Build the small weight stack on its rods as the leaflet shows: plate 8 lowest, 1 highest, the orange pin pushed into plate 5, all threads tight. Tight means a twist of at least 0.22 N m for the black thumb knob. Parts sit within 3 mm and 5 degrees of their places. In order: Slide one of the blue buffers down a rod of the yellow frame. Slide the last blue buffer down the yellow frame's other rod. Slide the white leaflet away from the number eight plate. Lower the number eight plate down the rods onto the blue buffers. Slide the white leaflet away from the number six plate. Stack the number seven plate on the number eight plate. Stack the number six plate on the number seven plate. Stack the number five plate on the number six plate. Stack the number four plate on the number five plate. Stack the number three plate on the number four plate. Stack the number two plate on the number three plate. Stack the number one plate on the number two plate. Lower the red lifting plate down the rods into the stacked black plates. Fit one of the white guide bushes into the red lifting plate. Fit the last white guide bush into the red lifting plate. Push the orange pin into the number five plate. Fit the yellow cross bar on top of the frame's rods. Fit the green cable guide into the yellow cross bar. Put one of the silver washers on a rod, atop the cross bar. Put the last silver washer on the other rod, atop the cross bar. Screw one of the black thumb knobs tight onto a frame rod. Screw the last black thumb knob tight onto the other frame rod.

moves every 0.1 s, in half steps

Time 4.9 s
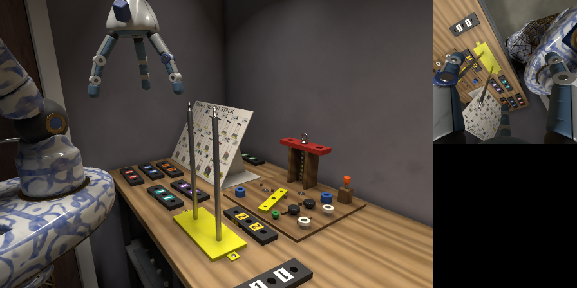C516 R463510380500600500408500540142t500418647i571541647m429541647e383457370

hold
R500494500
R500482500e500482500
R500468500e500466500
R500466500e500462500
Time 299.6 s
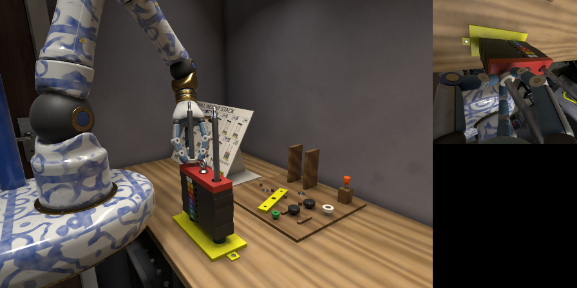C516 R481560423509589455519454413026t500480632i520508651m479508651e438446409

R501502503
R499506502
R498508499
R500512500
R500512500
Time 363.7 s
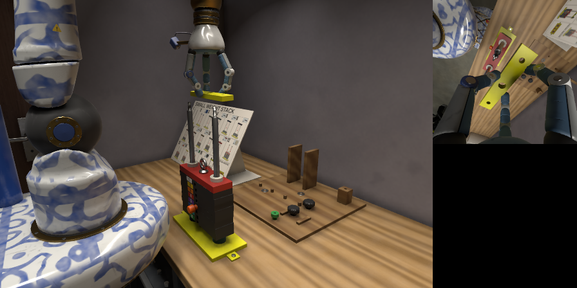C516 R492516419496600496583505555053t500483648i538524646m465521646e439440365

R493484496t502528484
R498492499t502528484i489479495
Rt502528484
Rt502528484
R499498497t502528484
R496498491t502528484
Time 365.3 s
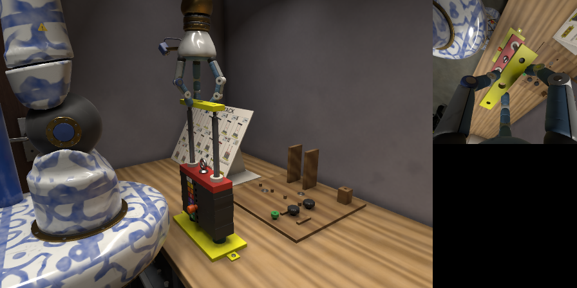C516 R487522411495600496582507556053t500483648i538524646m465521646e431440361

R498506499t502528484
Rt502528484
Rt502528484
Rt502528484
Rt502528484
R500498500t502528484
R500502500t502528484
R500508500t502528484
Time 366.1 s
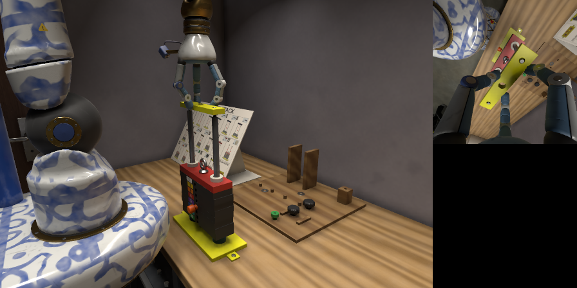C516 R486523411495600496582507556053t500483648i538524646m465522646e431440361

R500510500t501528484
R500508500t501528484
R500504500t501528484
Rt501528484
Rt501528484
Rt501528484
Rt501510494i506501500m492504500
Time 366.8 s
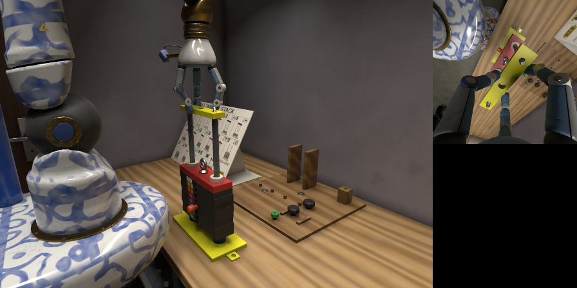C516 R486525411495600496582507557053t500483648i538524646m465521646e431440361

Rt500494498i512507500m488507501
R500500500i512506500m488506500
Rt500493498i513505499m487506499
R500502500t500494501i511505499m487506499
Rt500499501i507503500m492504500
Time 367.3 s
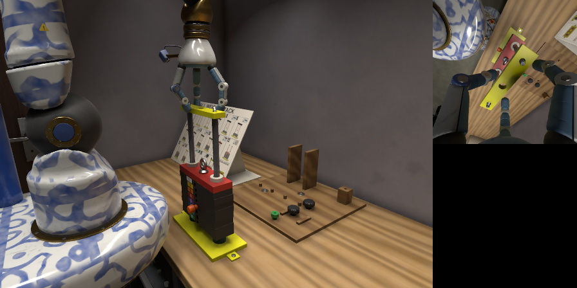C516 R486525411495600496582507556082t500476645i553532646m447531646e431440361

Rt500502501m496502500
Rt500504500
Ri500499500
hold
hold
Rt500497500
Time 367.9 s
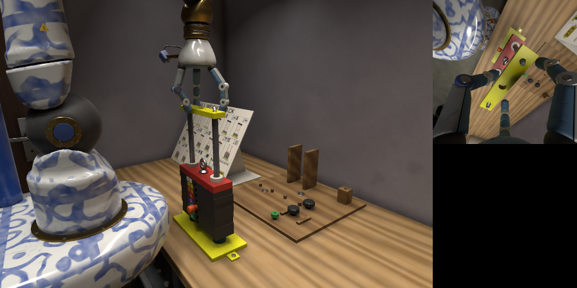C516 R486525411495600496582507556085t500479646i557533646m444533646e432440361

Rt500491500m501500500
Rt500485500i502501500m498501500
Rt500479500i507504500m493504500
Rt500474501i509505501m489506501
Rt500476500i509505501m487507500
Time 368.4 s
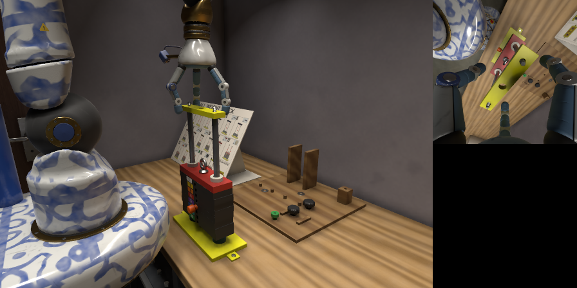C516 R486525411495600496582507556118t500449647i565538647m435538647e432440361

Rt500479500i506504501
Rt500481500i505503500
Rt500482499
Rt500485499
Rt500492500
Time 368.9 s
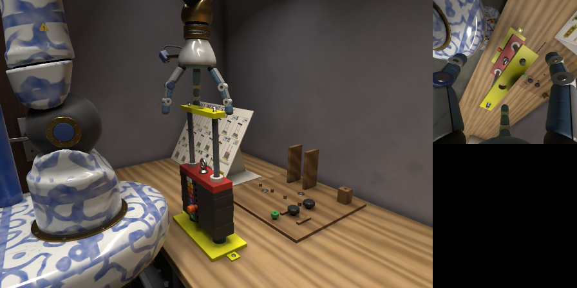C516 R486525411495600496582507556142t500420646i571541647m428541646e432440361

Rt500496500
R500496500t500505500i497498500m503498500
R502484501t500512500i492495500m508496500
R510470503t500512500i490494500m511494500
R536460506t500509500i491495499m510494500
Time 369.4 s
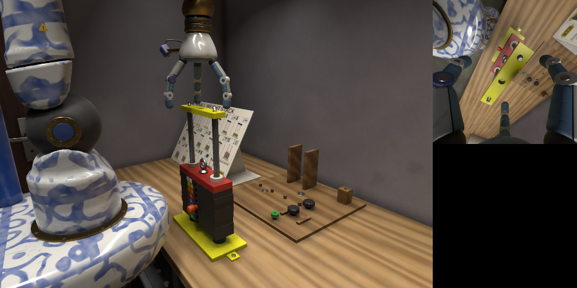C516 R488521411495600496582506557125t500431647i562536647m438536647e431440361

R565462509t500506500i491495499m510494500
R597478514501502498500t500504500i491495500m510494500
R619498516t500504500i490494500m510494500
R623530514502504497500t500506500i490494500m510494500
R614560513502504497500t500507500i490494500m510494500
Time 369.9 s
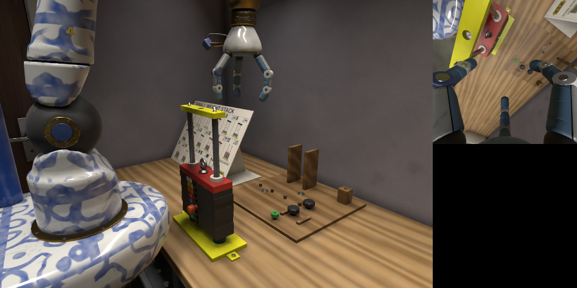C516 R516521415495600497584506555096t500439647i547527647m454527647e451441369

R590590510502504497500t500508500i490494500m510494500
R566612507503504495500t500508500i490494500m510494500
R546626505t500508500i490494500m510494500
R530630504503502495500t500509500i489494500m511494500e561530516
R524632503503502495500t500510500i489494500m511494500e562534517
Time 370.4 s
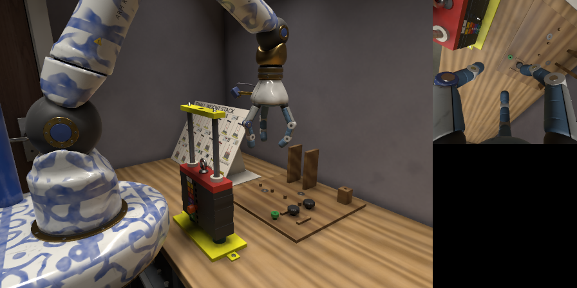C516 R530552417497600498585504552064t500453647i532518647m469518647e472449376

R522630502503504495500t500512500i489494500m511494500e562540521
R520630503t500512500i495497500m505497500e563546527
R517626503502502497500t500513500i495497500m505497500e561552527
R516608500502502497500t500510500i499499500m501499500e551548524
R513586501502502497500t500506498i490494497m510494497e541542520
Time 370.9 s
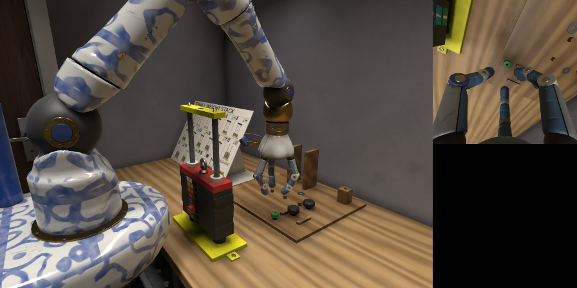C516 R535581417498600499586502550039t500470647i523513647m477513647e489462382

R509560501t500503500i498499500m501500500e528530515
R504536500t500504499i496498499m504498499e515518509
R500516500t500511497i491495496m510495496e505508503
Rt500502500i502501500m497502500e500502500
Ri505503502m495503502
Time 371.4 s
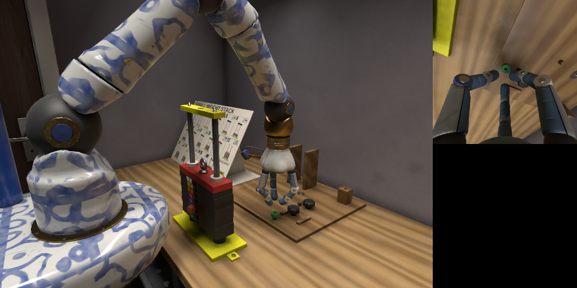C516 R536591418499600500587501550024t500478645i517510645m484510645e493467385

hold
R500502500t500498501
R499512502
R498522503499502497500
R500536504m499500500
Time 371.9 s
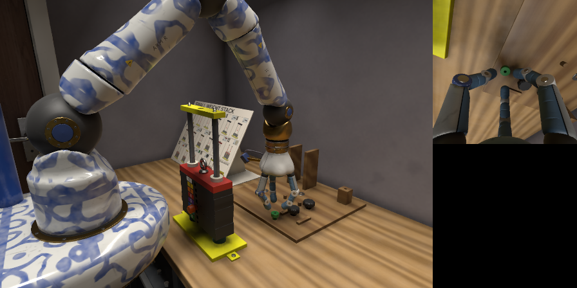C516 R536594418500600500587500549033t500475647i522512647m479512647e494468386

R499544502
R500538500
R500524500
hold
R500502500
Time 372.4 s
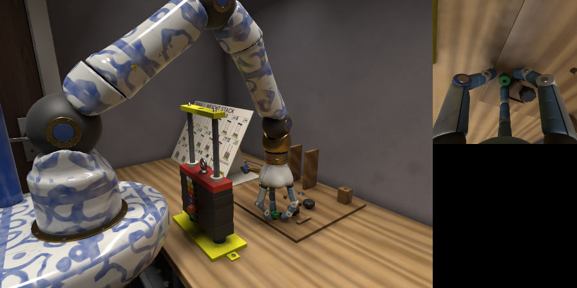C516 R536601418501600500587500549034t500475647i522512647m478512647e497473389

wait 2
Rt500506500i495497500m505497500
hold
Rt500506500i495497500m505497500
Rt500506500i495497500m505497500
Rt500505500i495497500m505497500
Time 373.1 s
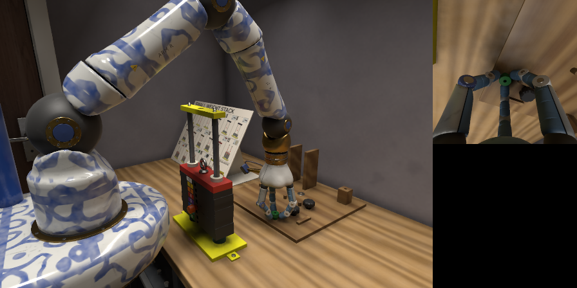C516 R536601418501600500587500549020t500482647i516509647m484509647e497473389

Rt500501500i497498500m503499500
Rt500504498i495497497m506497497
Rt500508496i490494494m510494494
Rt500511494i487493492m513492492
Rt500510495
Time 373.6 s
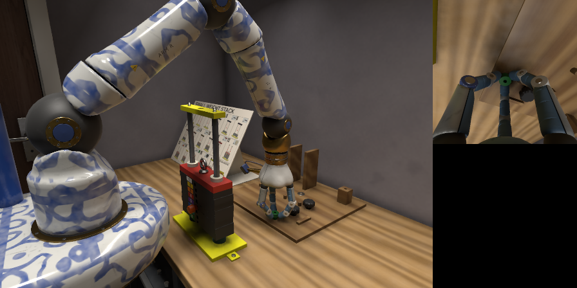C516 R536601418501600500587500549016t500484646i514509646m486508647e497473389

R500498500m512493493
R500496500
R500490500
R500484500
R500478500
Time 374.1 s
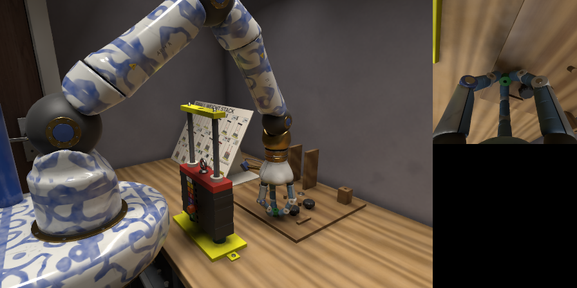C516 R536599418501600500587500549016t500484646i514509646m485508646e496472388

R500474500
R500470500
R498468499
R491452499
R480426497i489492494m513494494
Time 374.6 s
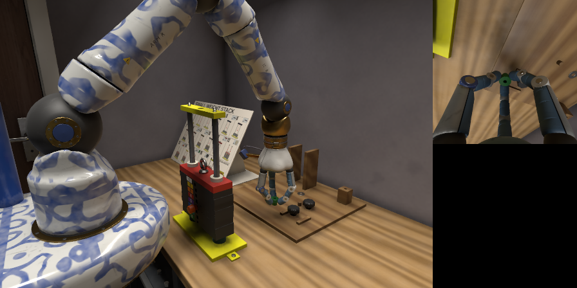C516 R535588418501600500587499549016t500484646i514509646m485508646e492466386

R468404495
R459392491
R454386491499498502500
R451384491
R450384490501498503500
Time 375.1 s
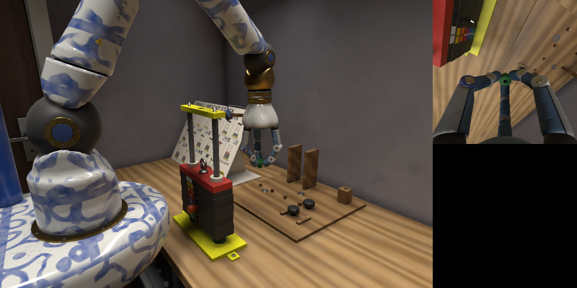C516 R523559416502600500586499550016t500484646i515508646m486508647e472450377

R450384490
R452384490
R452384490499498502500
R450386490
R445388490
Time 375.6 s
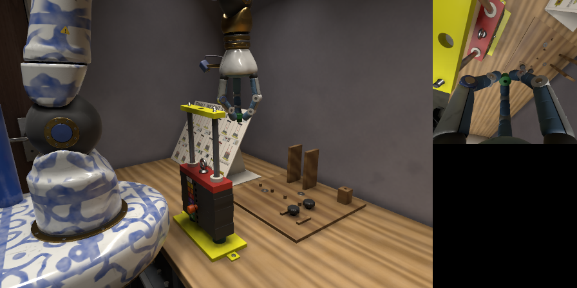C516 R510528413502600501586498551016t500484646i515508646m486508647e449441367

R439398489498498503500
R428414487
R425446485
R429486485499498502500i488493493m511493493
R443510489
